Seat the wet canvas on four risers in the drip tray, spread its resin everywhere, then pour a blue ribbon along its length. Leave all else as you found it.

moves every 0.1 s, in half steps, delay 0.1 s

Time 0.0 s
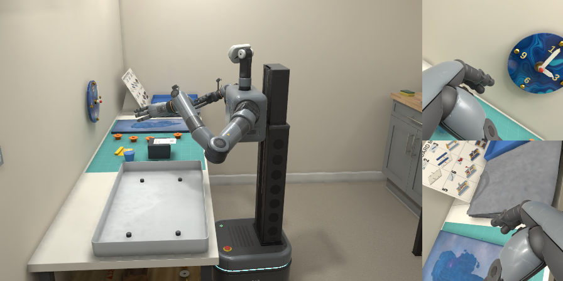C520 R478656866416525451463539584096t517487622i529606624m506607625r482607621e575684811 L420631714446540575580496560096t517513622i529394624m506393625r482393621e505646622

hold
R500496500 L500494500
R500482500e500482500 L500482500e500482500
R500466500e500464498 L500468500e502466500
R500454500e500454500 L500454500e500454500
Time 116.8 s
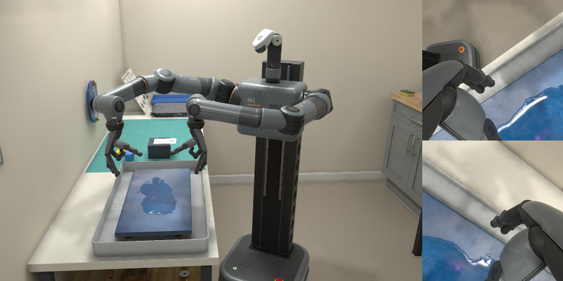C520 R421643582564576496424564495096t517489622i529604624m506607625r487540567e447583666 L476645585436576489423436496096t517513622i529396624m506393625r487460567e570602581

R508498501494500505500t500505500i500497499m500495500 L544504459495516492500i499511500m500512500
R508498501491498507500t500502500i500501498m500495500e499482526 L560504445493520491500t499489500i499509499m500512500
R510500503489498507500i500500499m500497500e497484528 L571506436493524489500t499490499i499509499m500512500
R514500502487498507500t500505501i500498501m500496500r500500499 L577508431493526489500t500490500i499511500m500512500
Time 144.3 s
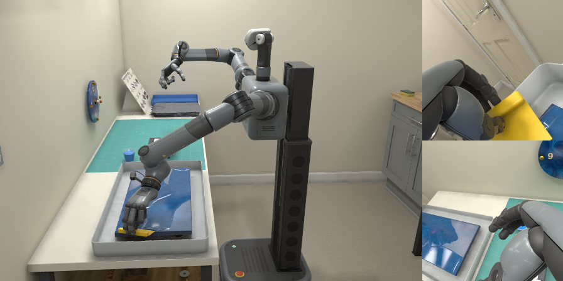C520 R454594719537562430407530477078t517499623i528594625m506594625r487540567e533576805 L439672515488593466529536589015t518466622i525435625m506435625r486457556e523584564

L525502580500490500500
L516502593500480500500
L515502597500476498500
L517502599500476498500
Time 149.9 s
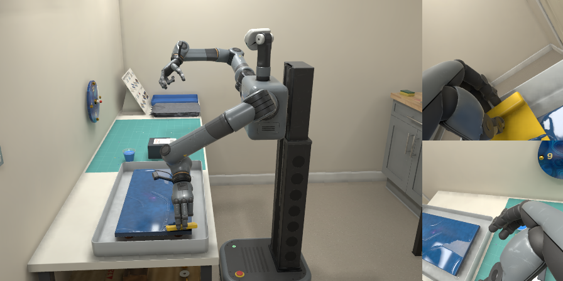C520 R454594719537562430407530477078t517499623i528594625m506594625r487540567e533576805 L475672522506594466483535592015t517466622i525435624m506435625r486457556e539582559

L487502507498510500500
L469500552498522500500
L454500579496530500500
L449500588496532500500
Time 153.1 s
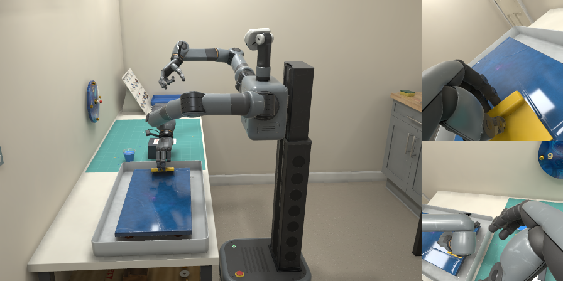C520 R454594719537562430407530477078t517499623i528594625m506594625r487540567e533576805 L446672633501594465496535594015t518466623i525435624m506436624r486457556e482593609

L500494500e500498500
L499486494t500485495i499510497m500509497e502478502
L499472492500502500500e506460499
L496462482502506500500e513442491
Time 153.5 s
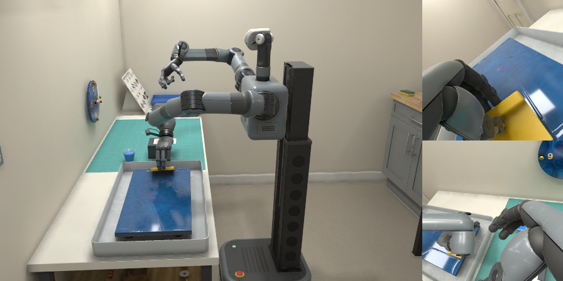C520 R454594719537562430407530477078t517499623i528594625m506594625r487540567e533576805 L446671633501594465496535594015t518467623i525435624m506436624r486457556e482591609

L492458465506508499500e520432482
L485464441508512497500e531430466
L481474422508516497500e538444447
L478484410510518497500e543464433
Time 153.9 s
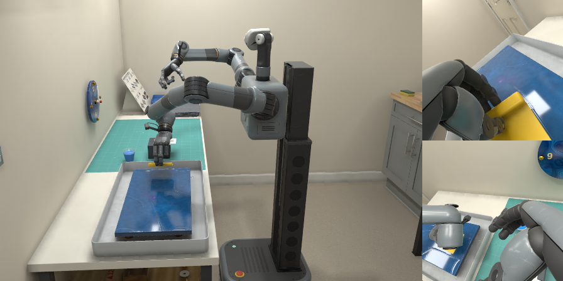C520 R454594719537562430407530477078t517499623i528594625m506594625r487540567e533576805 L444662626500595468502532595015t517467623i525436624m506436624r486457556e486578605

L475492404510518497500e546478428
L475498400510518497500e550488428
L475498400510518497500e554500426
L475496398510518497500
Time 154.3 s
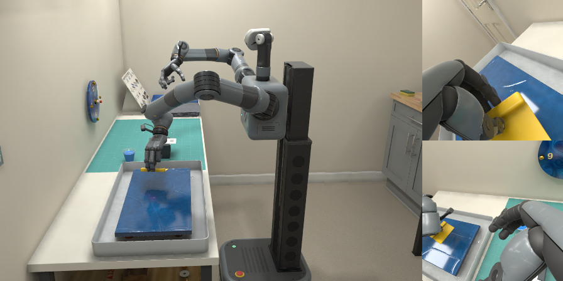C520 R454594719537562430407530477078t517499623i528594625m506594625r487540567e533576805 L439660605499597475516524596015t517467623i525436624m506436624r486457556e496572590

L475498398510518497500
L477500400510518499500
L475500400508518499500
L475498398508518499500t502484494
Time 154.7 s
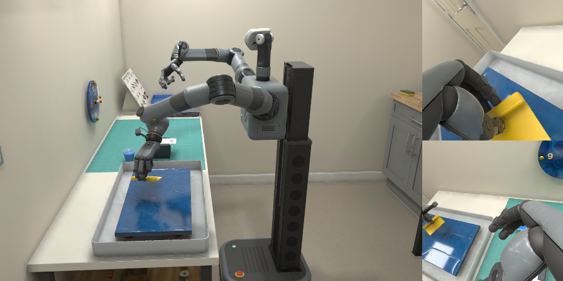C520 R454594719537562430407530477078t517499623i528594625m506594625r487540567e533576805 L434660584498599484530516594015t517467623i525436624m506436624r486457556e509573576

L475498398510518497500
L475498398510518497500
L475498400510518499500
L475498402510518499500
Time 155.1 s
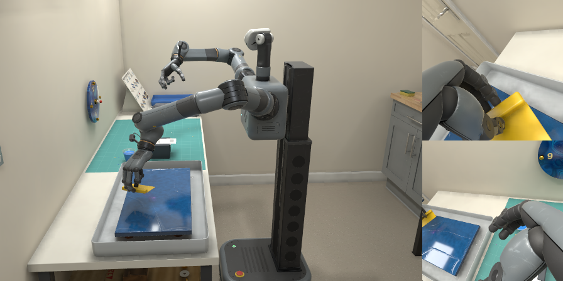C520 R454594719537562430407530477078t517499623i528594625m506594625r487540567e533576805 L429660565499599490541510591015t517467623i525436624m506436624r486457556e518576569

L473498402510518499500e509514491
L476498412510516499500
L480498426508514499500
L484500445506510499500
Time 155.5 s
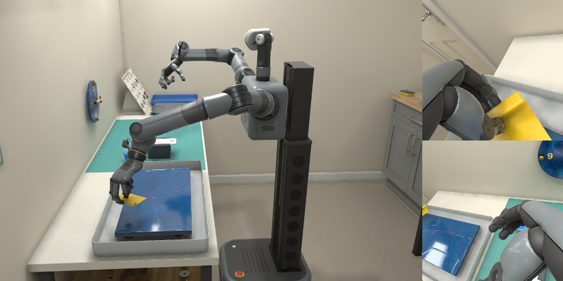C520 R454594719537562430407530478078t517499623i528594625m506594625r487540567e533576805 L424660541501600498554501584015t517467622i525436624m506436624r486457556e520580566

L490500467502506502500
L494500483500504502500
L497498494
hold
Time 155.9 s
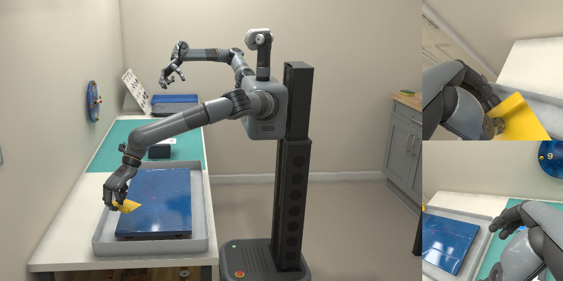C520 R454594719537562430407530477078t517499623i528594625m506594625r487540567e533576805 L422660532501600501559499581015t517467622i525436624m506436624r486457556e519583566

hold
hold
hold
hold
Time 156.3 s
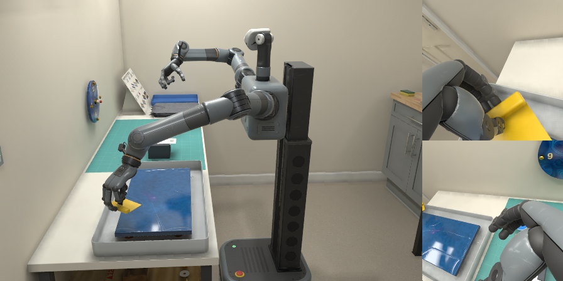C520 R454594719537562430407530477078t517499623i528594625m506594625r487540567e533576805 L422660532501600501559499581015t517467622i525436624m506436624r486457556e519583566

L502500502
hold
hold
hold
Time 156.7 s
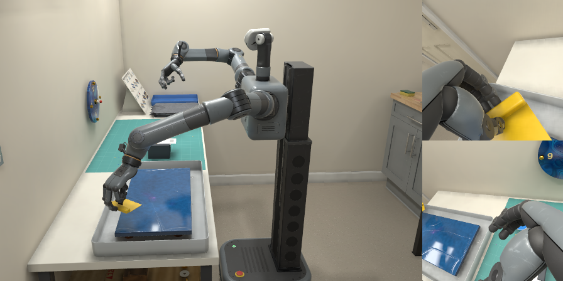C520 R454594719537562430407530477078t517499623i528594625m506594625r487540567e533576805 L422660533500600501559499581015t517467622i525436624m506436624r486457556e519583566

hold
hold
hold
hold
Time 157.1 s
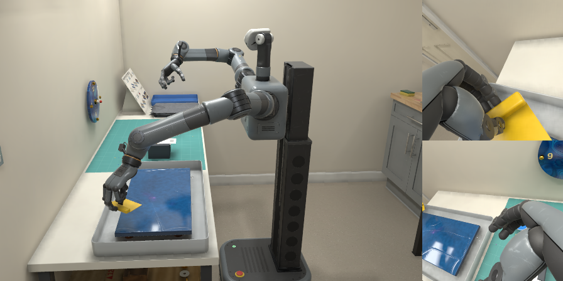C520 R454594719537562430407530477078t517499623i528594625m506594625r487540567e533576805 L422660532501600501559499581015t517467622i525436624m506436624r486457556e519583566

B500500498
B499500492
B498500483
B497500472
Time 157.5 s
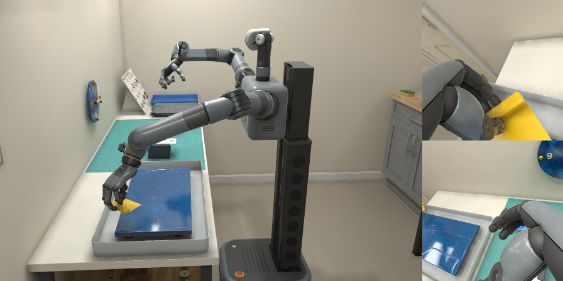C520 R454594719537562430407530478078t517499623i528594625m506594625r487540567e534576805 L421660533501600501559499581015t517467622i525436624m506436624r486457556e519583566

R502500504 L498498504 B496500462
B495500454
R500500504 L498498504 B494500447
B494500441
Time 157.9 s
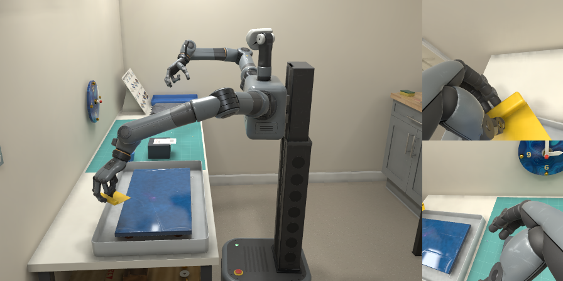C520 R459594730530562427406530486078t517499623i528594625m506594625r487540567e549576808 L410660547501600501566499575015t517467622i525436624m506436624r486457556e508583572

B493500435
R502500502 B492501429
L500498502 B492501424
B492501420
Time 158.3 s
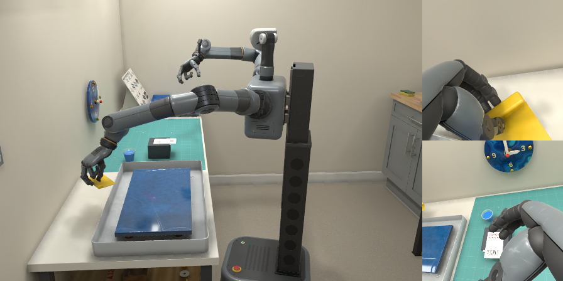C520 R474594752514562423405530506078t517499623i528594625m506594625r487540567e576576810 L388660583501600501580499560015t517467622i525436624m506436624r486457556e491583586

B491501419
L500500502 B491501418
R502498498 B491501418
B491501419
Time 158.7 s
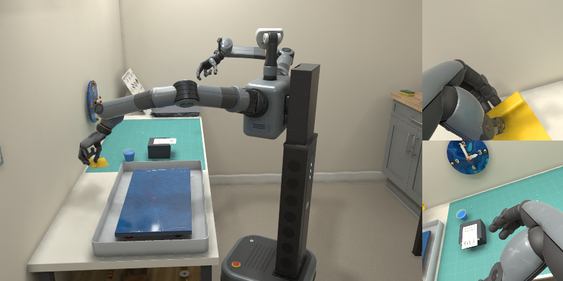C520 R497594773495562421409530529078t517499623i528594625m506594625r487540567e610576805 L372660631501600501592499539015t517467622i525436624m506436624r486457556e473583608

B491501422
B492501425
L500500498 B493501430
B493501436
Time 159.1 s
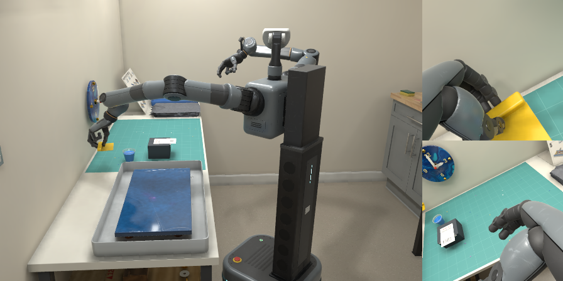C520 R525594788477562425418530550078t517499623i528594625m506594625r487540567e641576792 L369660679501600500599499516015t517467622i525436624m506436624r486457556e462583633

B494501443
L500500496 B495501450
R498500498 L500500496 B495501458
B496500466
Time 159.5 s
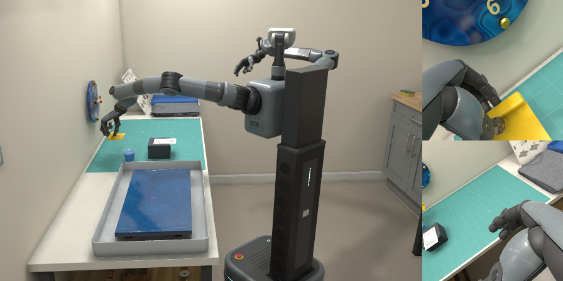C520 R544594794465562430428530562078t517499623i528594625m506594625r487540567e662576777 L374660712501600500600499500015t517467622i525436624m506436624r486457556e457583653

L500500498 B497500475
L498500496 B499500484
R496500498 L498500496500500498500 B500500493
hold
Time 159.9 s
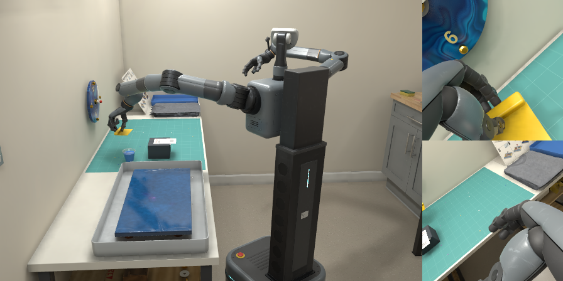C520 R557594796458562433434530569078t517499623i528594625m506594625r487540567e670576770 L379660730501600500599499490015t517467622i525436624m506436624r486457556e456583662

hold
hold
hold
hold
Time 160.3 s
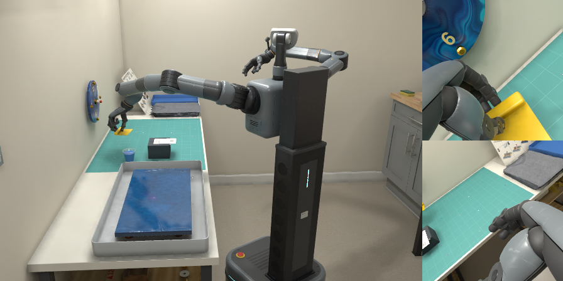C520 R556594796458562433434530569078t517499623i528594625m506594625r487540567e670576770 L378660730502600500599498489015t517467622i525436624m506436624r486457556e456583663

hold
hold
R504504504500504500500t500501500i500499500m500499500 L500514498
R509508509502510498500 L498532498
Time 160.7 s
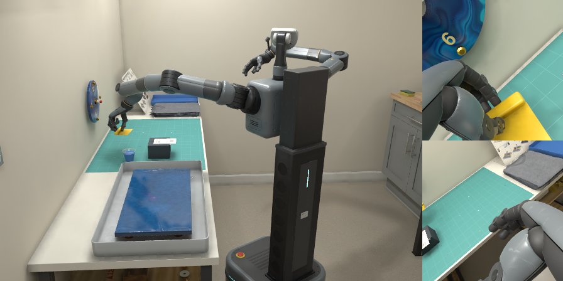C520 R556594796458562433434530569078t517499623i528594625m506594625r487540567e670576770 L379660731502600500599498489015t517467622i525436624m506436624r486457556e456583663

R518516518502518498500 L496556496
R525522525504526498500 L495574494
R530528531504530496500 L495580492
R530528531504532496500 L495574494
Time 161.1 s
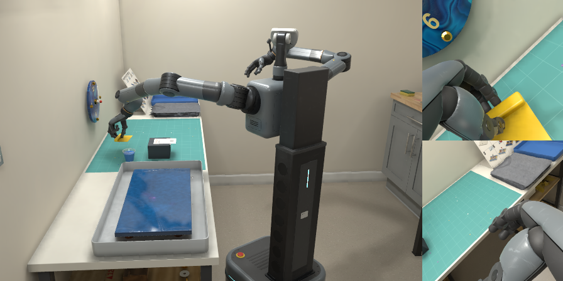C520 R559597799452563439442530576077t517500623i528593625m506593625r487540567e674578766 L378669730502600500599498490015t517467622i525436624m506436624r486457556e455588665

R532530533504534496500 L498560496
R532530533504534496500 L500544498
R532530535504534496500 L500528500
R532530533506534495500 L500516500
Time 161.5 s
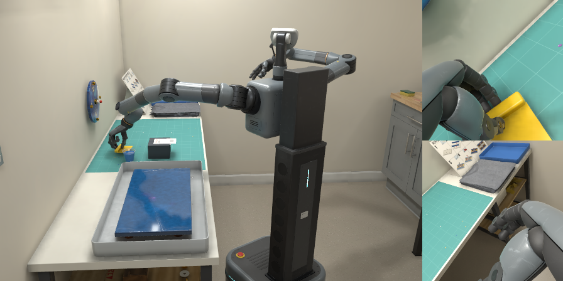C520 R565604807441566454463529588077t517500623i528593625m506593625r487540567e678579760 L377684729502600500599498489015t517467622i525436624m506436624r486457556e454594669

R530530533506534495500 L500508500
R530530533504534496500 L500504498
R530530533503534494500
R530530531503534494500 Lt502487496i500507499m500506498
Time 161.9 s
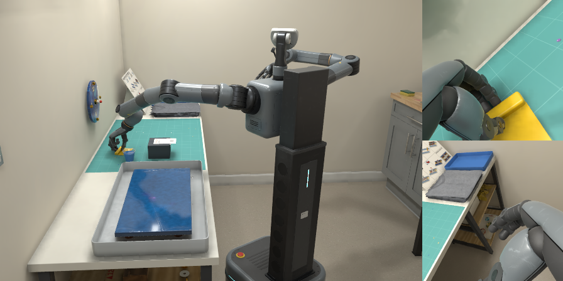C520 R572611816432569475491527596077t517500623i528593625m506593625r487540567e681580755 L377687729502600500599498489015t517467622i525436624m506436624r486457556e454595670

R530530531504534496500 L500500500t500496499i500502500m500502500
R530530533504534496500 Lt500501500i500499500m500499500
R528530533505534493500 Lt500501500
R528532533505534493500 Lt500502500i500498500m500498500
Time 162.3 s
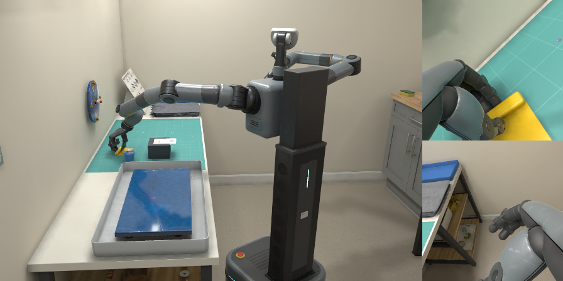C520 R578618824431572494517524596077t517500623i528593625m506593625r487540567e682579753 L377687729502600500599498489017t517468623i525435625m506435625r486457556e454595670

R528530533504536496500 L500496500t500502500i500497500m500498500
R528532533504536496500 L500488500t500507500i501494500m500494500r500501502
R526530533504534496500 L502468500502502500500t500508501i501494500m500494500r500501505
R528530533504534496500 L508450501504502498500t500507501m500495500r500501505
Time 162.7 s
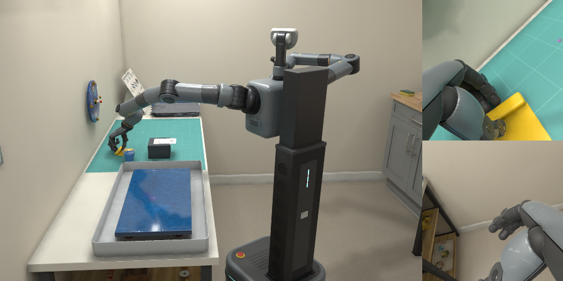C520 R584625832435574514542520589077t517500623i528593625m506593625r487540567e680578755 L377686729502600500599498489023t517471623i525431624m506432625r486457556e454595669

R528530533506534495500 L518432500507504493500t500505500r500501505
R528530533506536495500 L530420499511508489500r500501505
R526530531504536496500 L540414498516510484500r500501505
R526530531504534496500 L548416499518510480500t500501500
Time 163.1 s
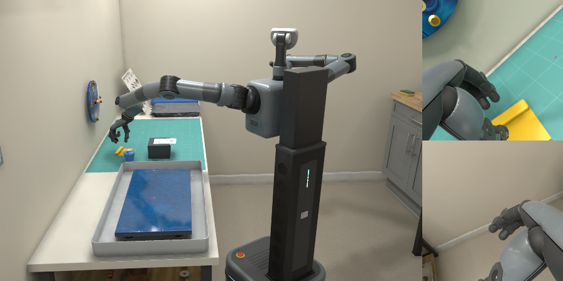C520 R591632840443575532564516576077t517500623i528593625m506593625r487540567e677578761 L381673729506600505599495486035t517479623i526427625m506427625r487459563e455588661

R526530533505534493500 L558422500520512478500
R526530535505534493500 L566430499520512478500
R526532533504534496500 L574438500520512480500
R526532533504536496500 L581442501520512480500
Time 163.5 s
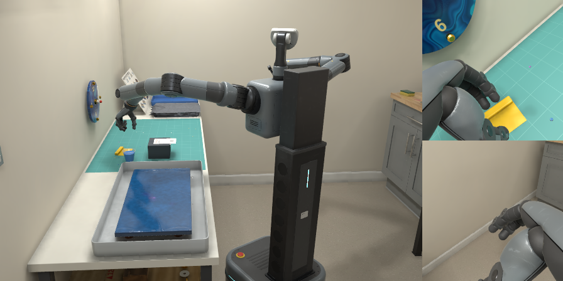C520 R597638848456576548581511557077t517500623i528593625m506593625r487540567e672579769 L394656729521596518596483477036t517480623i526427625m506427625r487459566e459583646

R526532533504536496500e464504542 L585444501520512478500
R526530533504534496500e460504541 L583444501522512477500
R524528536505534493500 L583446501522514477500
R526532533503534494500 L583448501520514478500
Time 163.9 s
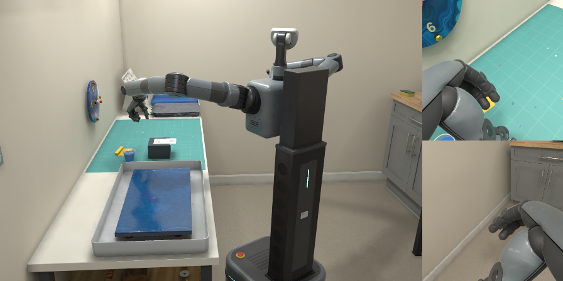C520 R603645856472575559594508534077t517500623i528593625m506593625r487540567e664581778 L412643731537588530590474465036t517480623i526427625m506427625r487459566e465581634

R524532536504534496500 L583446501520512478500
R526532537504534496500 L583446503520512478500
R526530535504534496500 L583446503520512478500
R524530534506532495500 L583446501520512478500e524508465
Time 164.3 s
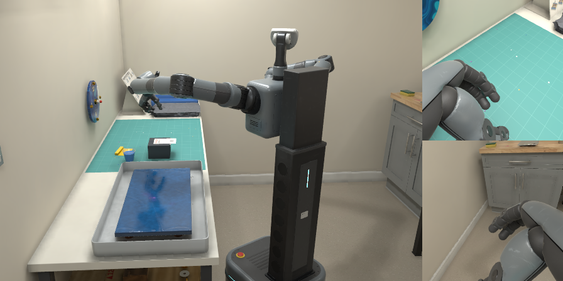C520 R609652864491575566600503509077t517500623i528593625m506593625r487540567e655584786 L430631732552576538582467453036t517480623i526427625m506427625r487459566e471580625

R522530532506530495500 L579450501520512478500
R519528528504528496500 L573454502520512480500
R512520521502522498500 L553468502513508487500
R507514511502514500500 L532478502509504491500
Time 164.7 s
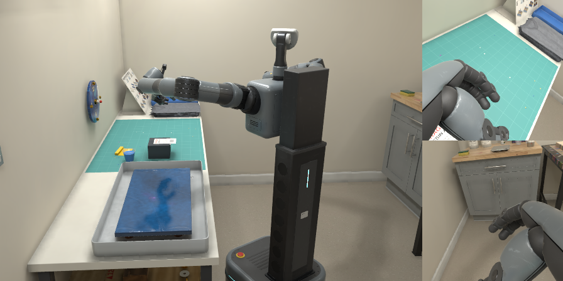C520 R614658871507573568599501489077t517500623i528593625m506593625r487540567e646590792 L446621732564563543574464443036t517480623i526427625m506427625r487459566e476581618

L514490500
R500500500 L504498498502502498500
hold
L500500500
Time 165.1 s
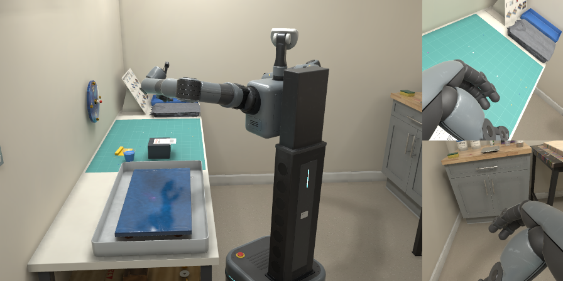C520 R615660873514572568598500480077t517500623i528593625m506593625r487540567e643591794 L452617733569557545570463439036t517480623i526427625m506427625r487459566e477582617

hold
B495500501
B487500504
B477500507
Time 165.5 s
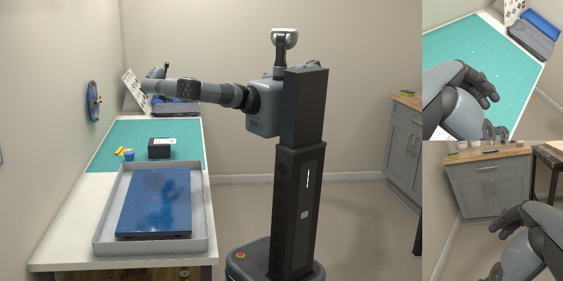C520 R615660873514572568598500480077t517500623i528593625m506593625r487540567e643591793 L453617733569557544570463438036t517480623i526427625m506427625r487459566e477582616

B467500510
B458499513
B451499515
R502498498 B445499516
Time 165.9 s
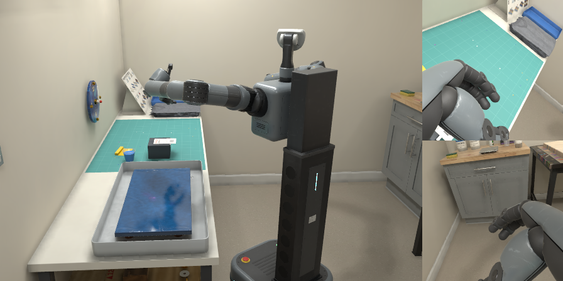C520 R618660862512572568598500482077t517500623i528593625m506593625r487540567e648591783 L459617718568557546571463440036t517480623i526427625m506427625r487459566e486582603

B440499515
B436499517
B433499518
B431499518
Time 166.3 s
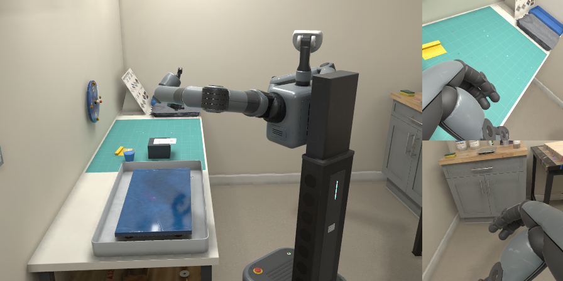C520 R624660843509572569599500487077t517500623i528593625m506593625r487540567e657591765 L472617691566557549574463444036t517480623i526427625m506427625r487459566e505582577

B431499519
B433499518
B436499517
B440499516
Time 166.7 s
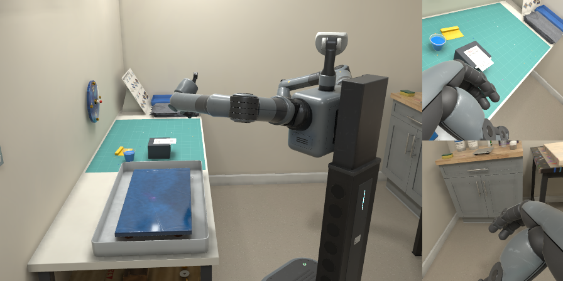C520 R632660820505572569600500493077t517500623i528593625m506593625r487540567e669591745 L488617659563557553577463448036t517480623i526427625m506427625r487459566e528582548

B445499515
B451499513
B459499510
B468499508
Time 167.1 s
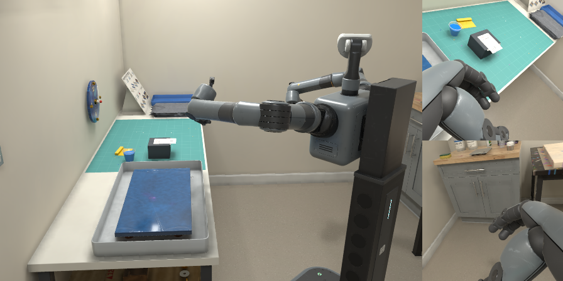C520 R639660802501572570600500498077t517500623i528593625m506593625r487540567e680591729 L503617635560557556580463452036t517480623i526427625m506427625r487459566e548582525

B477500505
B487500502
B495500501
B502500506
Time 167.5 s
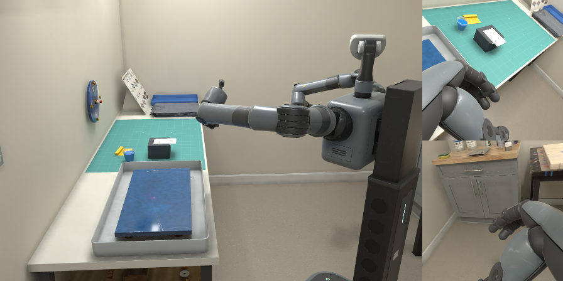C520 R643660794500572570600500500077t517500623i528593625m506593625r487540567e685591722 L510617624559557557580464453036t517480623i526427625m506427625r487459566e557582516

B507500514
B510500525
R496500500 B514500535
R496500498 L498500496 B517500543
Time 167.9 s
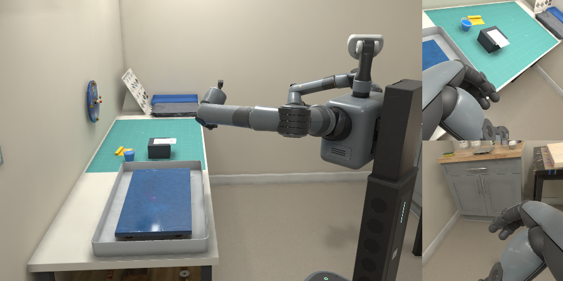C520 R634660796498572569600500503077t517500623i528593625m506593625r487540567e679591724 L508617622557557559582463456036t517480623i526427625m506427625r487459566e558582514

R496500498 B520501549
R496500500500500498500 B523501556
B526501562
L498502498 B528502568
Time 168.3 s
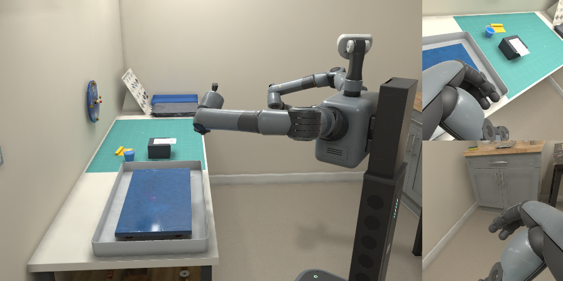C520 R599660797488572568598500517077t517500623i528593625m506593625r487540567e654592733 L499617606548557567587463468036t517480623i526427625m506427625r487459566e564582507

B531502574
L500500496 B533502578
R498500498 B534502580
B534503583
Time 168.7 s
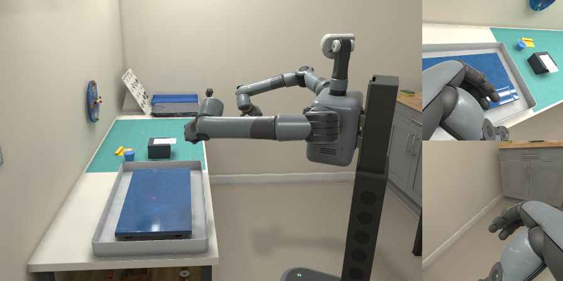C520 R547660790474572564593500538077t517500623i528593625m506593625r487540567e614592739 L490617582533557575592463487036t517480623i526427625m506427625r487459566e575582500

B534503584
L502500498500498500500 B535503583
B535503581
B534503579
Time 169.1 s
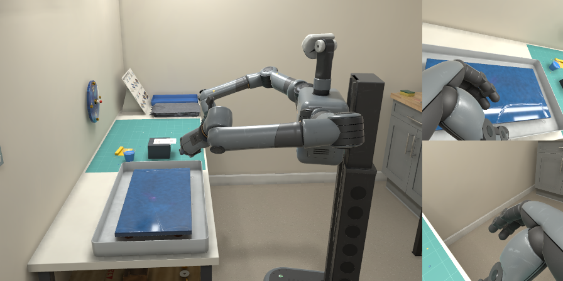C520 R491660767459572556580500560077t517500623i528593625m506593625r487540567e568592735 L487617552513557581592463511036t517480623i526427625m506427625r487459566e590582493

B532503576
B531503572
B529502567
R502498500 B527502560
